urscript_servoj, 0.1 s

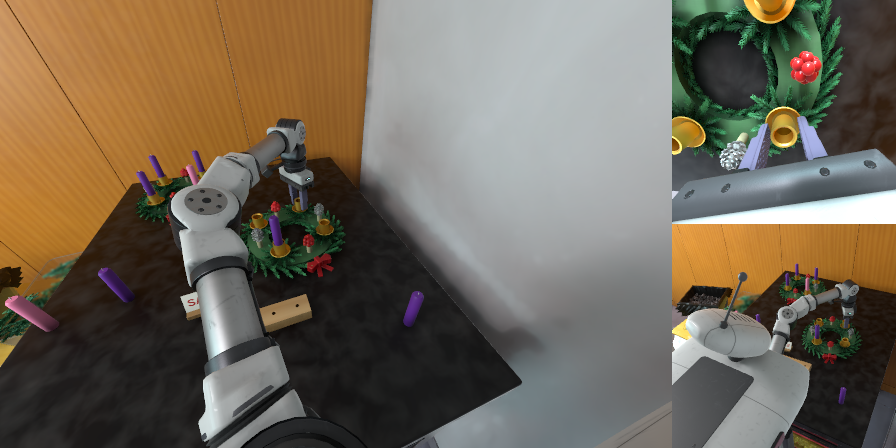R joints -18 109 101 55 68 92 -152, 889 -111 61, 0 -1 -100, 89 45 0, 38. Torso joints 666. Base. Head -18 38. Camera 252 -27 470, 75 -25 -62, -31 -95 0
servoj([-0.3094, 1.9030, 1.7657, 0.9524, 1.1856, 1.6059, -2.6525])
rq_move(167)
set_torso([0.666])
set_base([0.000, 0.000, 0.0000])
set_head([-0.3181, 0.6654])

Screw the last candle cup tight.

servoj([-0.3079, 1.9113, 1.7825, 0.9523, 1.1695, 1.5986, -2.8574])
rq_move(195)
